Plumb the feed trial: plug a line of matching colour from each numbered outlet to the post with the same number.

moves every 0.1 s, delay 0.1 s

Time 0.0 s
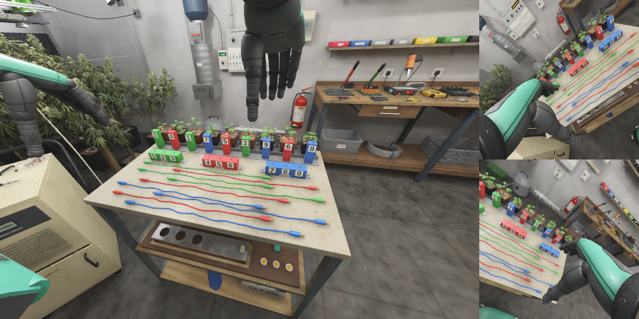C536 R509521320500600500529500596096t515488623i521606624m504606625r487607622l472604602e577496263 L425530315500600500470500405096t515512623i521394624m504394625r487393622l472396602e378521227 E518529

hold
B499503499
B495510496
L499500500 B490519492
B486528489
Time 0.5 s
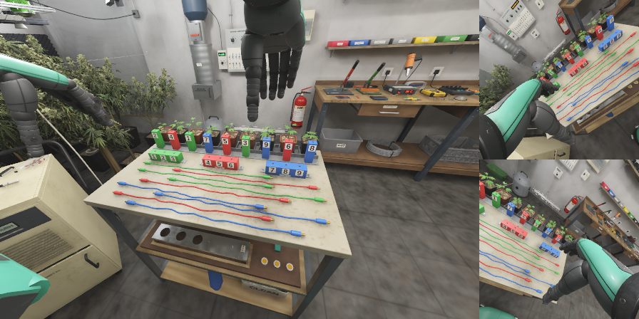C536 R509521320500600500529500596096t515488623i521606624m504606625r487607622l472604602e576496262 L425530315500600500470500405096t515512623i521394624m504394625r487393622l472396602e377521227 E518529

B484534487
B483537486
B483535486
B485530488
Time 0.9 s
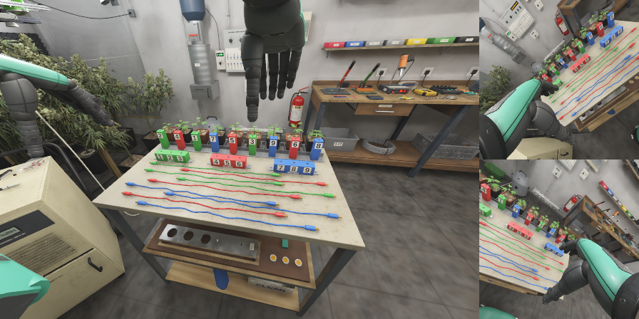C536 R509521320500600500529500596096t515488623i521606624m504606625r487607622l472604602e580496264 L425530315501600500470501405096t515512623i521394624m504394625r487393622l472396602e381521227 E518529

B489523491
B494514495
hold
hold
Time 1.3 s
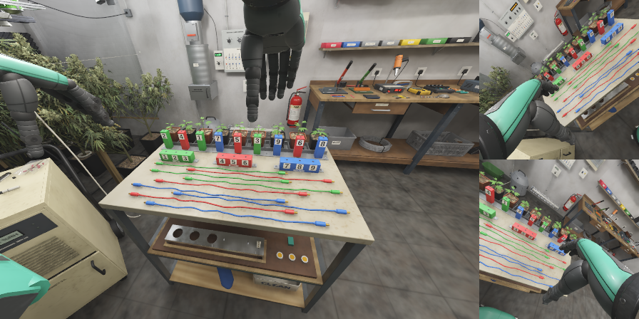C536 R509521320500600500529500596096t515488623i521606624m504606625r487607622l472604602e579496263 L425530315501600500470501405096t515512623i521394624m504394625r487393622l472396602e379521227 E518529

hold
hold
hold
hold
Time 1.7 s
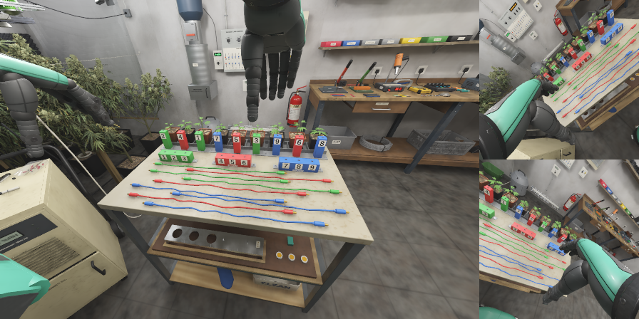C536 R509521320500600500529500596096t515488623i521606624m504606625r487607622l472604602e577496263 L425530315500600500470500405096t515512623i521394624m504394625r487393622l472396602e378521227 E518529

hold
hold
hold
hold
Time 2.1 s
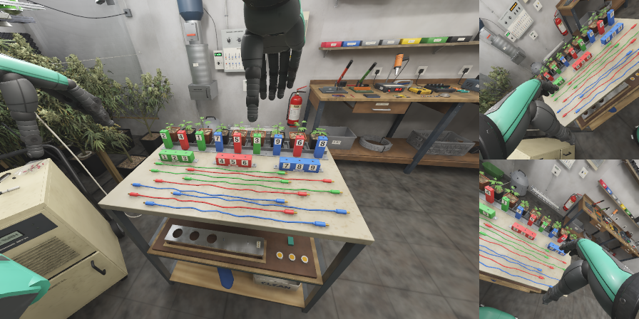C536 R509521320500600500529500596096t515488623i521606624m504606625r487607622l472604602e577496263 L425530315501600500470500405096t515512623i521394624m504394625r487393622l472396602e378521227 E518529

E499500
E484499
E460498
E436497
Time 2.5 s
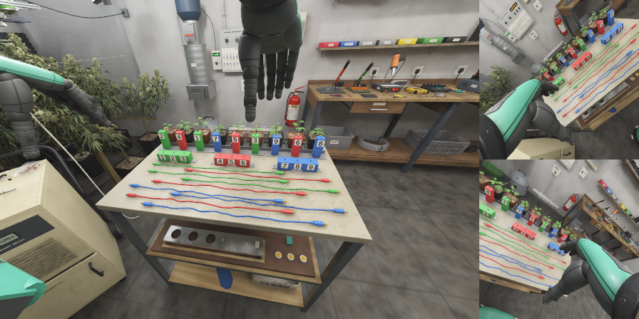C536 R506521320500600500527500596096t515488623i521606624m504606625r487607622l472604602e577496265 L423530313501600500473500404096t515512623i521394624m504394625r487393622l472396602e378521224 E516529

E429496
E444497
hold
hold
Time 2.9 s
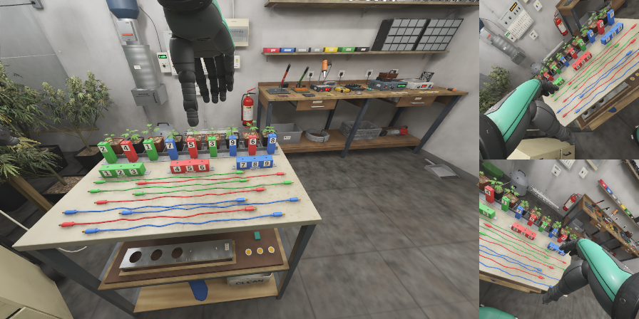C535 R484522318500600500503500600096t515488623i521606624m504606625r487607622l472604602e565496281 L405530292500600500496500400096t515512623i521394624m504394625r487393622l472396602e382521195 E503528

hold
hold
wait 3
Li499500500m500504500
Li498500500m500524497r500516501l500505502
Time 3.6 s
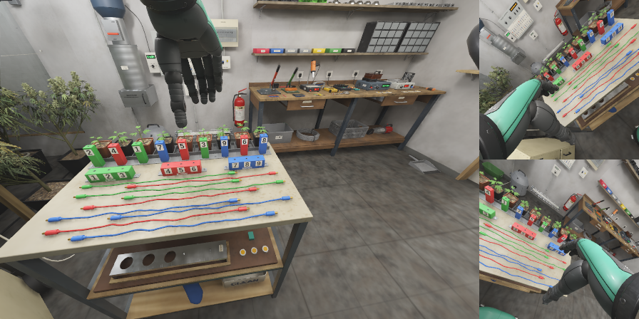C535 R480522317500600500498500600096t515488623i521606624m504606625r487607622l472604602e563496284 L402530287500600500501500400096t515512623i521394624m504394625r487393622l472396602e384521189 E500528

Li496500500m501550480r500543492l502529507
Li495500500m502554456r502562465l506558491
Lm502534457r503547448l507558463
Lm501512474l505532455
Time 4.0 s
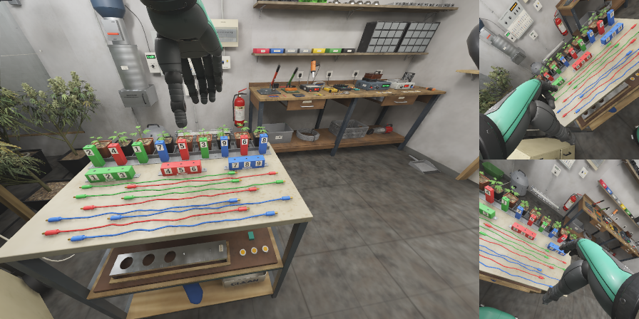C535 R480522317500600500498500600096t515488623i521606624m504606625r487607622l472604602e563496284 L402530287500600500501500400074t515512623i516395624m505451593r488451600l475443603e384521189 E500528

Ll501507470
Lm500501495l500499487
Lr500500495
Ri499500500m500496500
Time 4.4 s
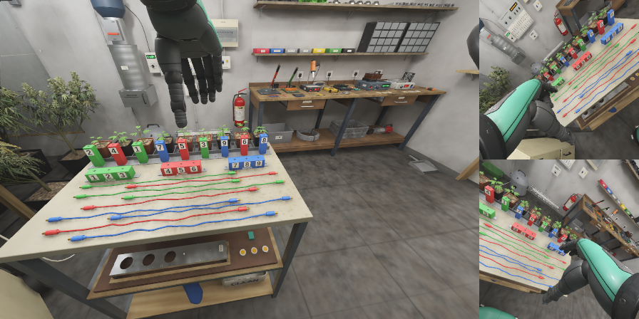C535 R480522317500600500498500600096t515488623i521606624m504606625r487607622l472604602e563496284 L402530287500600500501500400071t515512623i515396624m506456576r490460570l479461562e384521189 E500528

Ri497500500m500476497r500484501l500495502 Lr500500498l500500499
Ri496500500m501450480r500456492l502471507 Lr500500499
Ri495500500m502446456r502438465l506442491
Rm502466457r503453448l507442463
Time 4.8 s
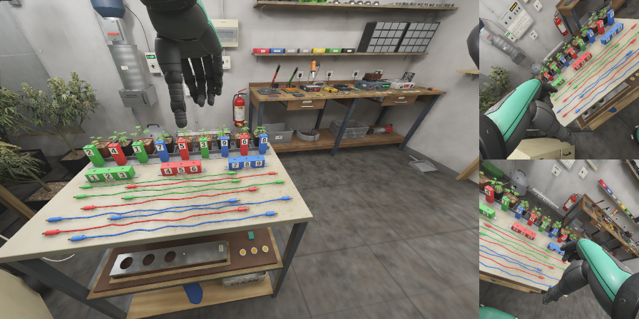C535 R480522317500600500498500600083t515488623i518605624m505566614r487574619l473585608e563496284 L402530287500600500501500400071t515512623i515396624m506456575r490460566l479461560e384521189 E500528

Rm501488474r502479458l505468455
Rl501493470
Rm500499495l500501487
Rr500500498
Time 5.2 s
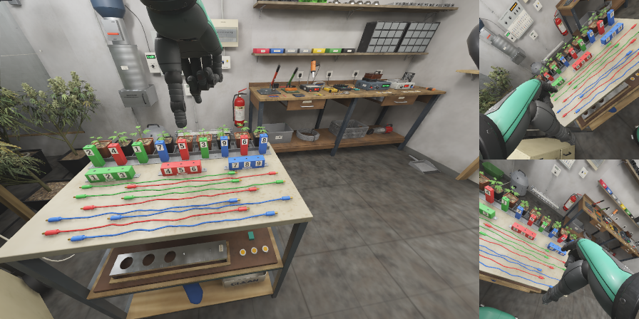C535 R480522317500600500498500600072t515488623i515605624m506544578r490539570l478539564e563496284 L402530287500600500501500400071t515512623i515396624m506456575r490460566l479461560e384521189 E500528

Rr500500498l500501497
Rl500500499 L500501500
Rr500500498 L498504503499500500500e497503503
Rr500501499 L496510507498499500500e492509511
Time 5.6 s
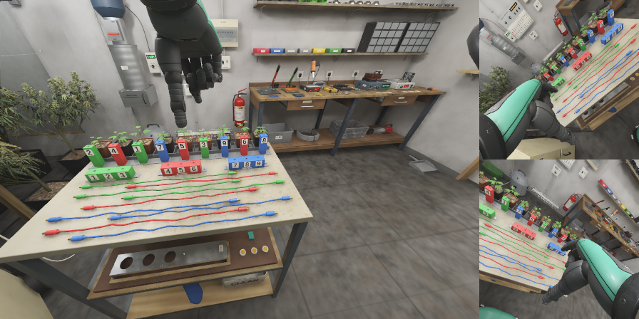C535 R480522317500600500498500600072t515488623i515605624m506544575r490539568l478539560e563496284 L402530287500600500501500400071t515512623i515396624m506456575r490460566l479461560e384521189 E500528

Rr500501499 L494517513497498500500e487515519
Rr500501499 L494525520496498500500e484520527
L496530526495498502500e483521535
L500534531494498504500e484520543
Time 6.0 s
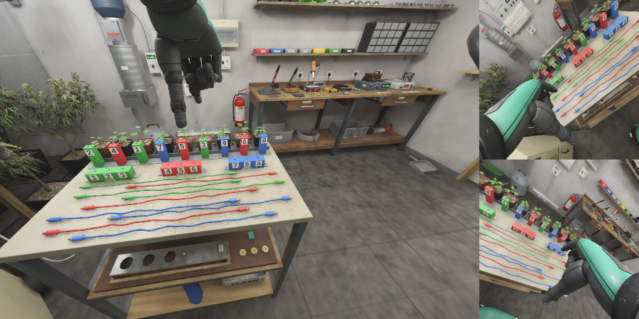C535 R480522317500600500498500600072t515488623i515605624m506544575r490540566l478539560e563496284 L399539293501600496503495400071t515512623i515396624m506456575r490460566l479461560e379526196 E500528

L505535535494498507500e486520550
L511533538495499510500e490516556
L517529540496499514500e495510559
L521524540498499517500e500506560
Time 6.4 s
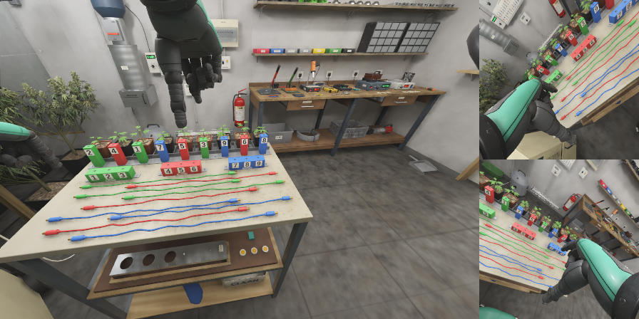C535 R480522317500600500498500600072t515488623i515605624m506544575r490540566l478539560e563496284 L401553307491599487506487401071t515512623i515396624m506456575r490460566l479461560e374534215 E500528

Re500499499 L523519538500500519500e505501558
L523512535503500520500e508496553
L522504531505500520500e511490548
L521502525506500518500e512490539
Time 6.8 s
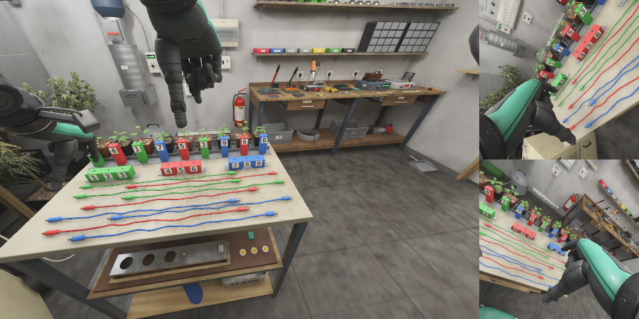C535 R480522317500600500498500600072t515488623i515605624m506544575r490540566l478539560e563496284 L409559322466593486511489401071t515512623i515396624m506456575r490460566l479461560e375535238 E500528

L516499519506500514500e511491529
L512498513505500510500e509492521
L507498507503500506500
hold
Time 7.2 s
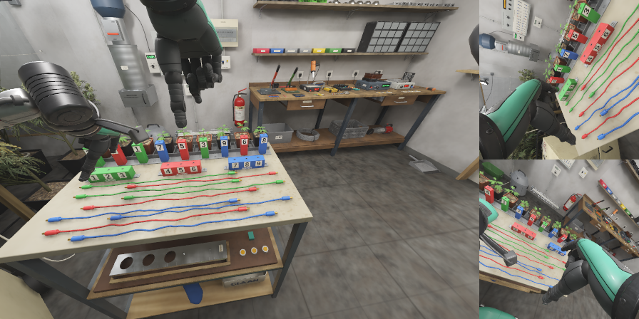C535 R480522317500600500498500600072t515488623i515605624m506544575r490540566l478539560e563496284 L414559330450586492512498401071t515512623i515396624m506456575r490460566l479461560e379531252 E500528

L500499500
hold
hold
hold
R502503500500500499500i500498501 L499501499500500501500i500501500
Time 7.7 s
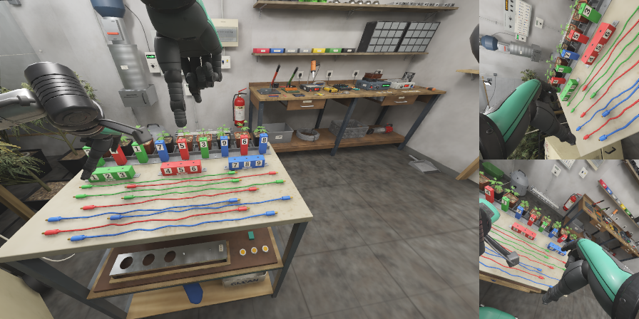C535 R480521317500600500498500600072t515488623i515605624m506544575r490540566l478539560e563496284 L415559330449585493512499401071t515512623i515396624m506456575r490460566l479461560e380530253 E500528

R510519503500499494500t500506502i500488502e507497497 L493510494500500502500t500494501i500506501
R519537506501498489500t500511501i500483501e511499498 L486520488500500504500t500489502i500511501
R525547507501498486500t500511501i500486500 L481526485500500505500t500488501i500509500
R525549507501498486500t500511500i500490500 L481527485499499505500t500487500
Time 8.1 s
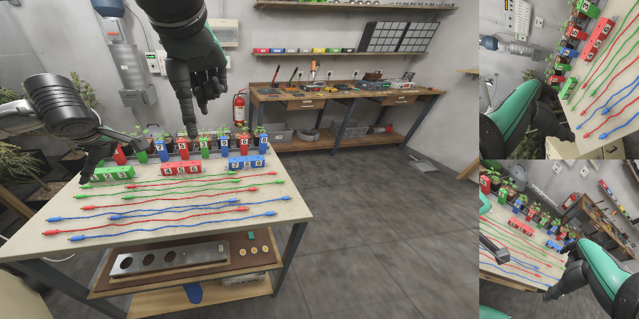C535 R484529319508600501497500600060t515493625i515593626m506544575r490540566l478539560e565495283 L412563328446584493512499401061t515506624i515405627m506456575r490460566l479461560e378532250 E500528

R525548508501497486500t500511500i500489500 L481527485499499505500t500490500i500507499
R525549508501497485500t500512500i500487500 L481526485500499505500t500489500i500509500
R526549508501498485500t500511500i500488500 L481526485500499505500t500489500i500510500
R525549507501498485500t500510500i500488500 L481526485499499505500t500490500i500511500
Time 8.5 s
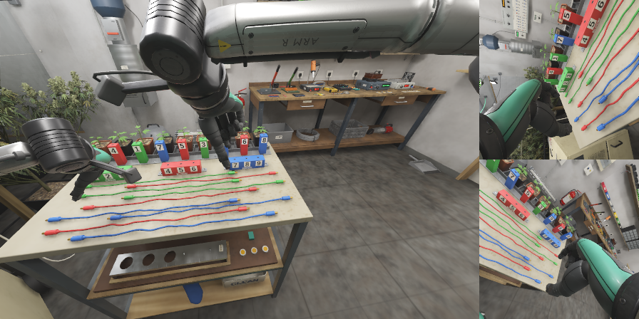C535 R495549322527596503493499600039t515508625i515579625m506544575r490540566l478539560e569500286 L403573322440580492513499401041t515492625i515415626m506456575r490460566l479461560e375536241 E500528

R525549507501497486500t500510500i500495500 L482525486499499505500t500491500i500511500
R525549507501497486500t500509500i500495500 L484524487500499505500t500491500i500513500
R525549507502497486500t500510500i500496500 L485523488500499504500t500491500i500507500
R524548507502498485500t500502499i500494499l501500499 L487521489500500504500t500500499i500504499
